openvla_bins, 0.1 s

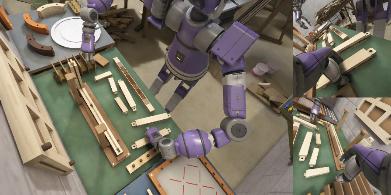R -314 -230 949, -15 49 86, -8 86 -51, 46, tips 15 16 124, 24 77 125, 6 77 125, -10 40 66. L 31 232 930, -15 49 86, 44 81 -39, 47, tips 15 -16 124, 23 -78 125, 6 -79 125, -10 -41 66. Base. Camera 927, 15 -50 -85

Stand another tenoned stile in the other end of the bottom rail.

128 128 128 128 128 128 122 128 128 128 128 128 128 128 128 128 128 128 128 128 128 128 128 128 128 101 128 127 128 128 129 128 128 129 128 128 128 128 128 128 128
